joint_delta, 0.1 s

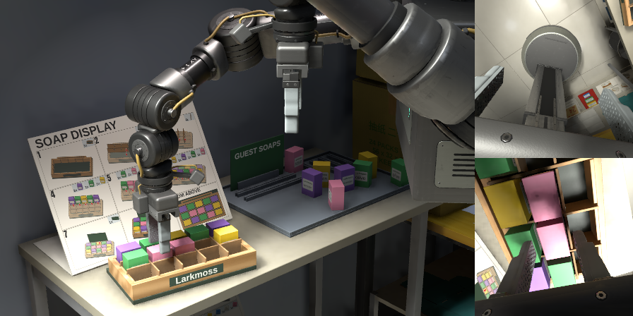R joints 84 11 -113 68 -66 3 113, 591 -142 87, 1 0 -100, -58 81 -1, 44. L joints 128 9 -86 132 -69 34 -140, 313 51 428, 0 0 -100, 0 -100 0, 110. Torso joints 881. Base. Camera 259 1253 821, 11 -92 -36, -99 -11 -2

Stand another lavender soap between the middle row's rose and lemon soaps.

R506509501518498498507500 L500500500500500500501500 B500500500
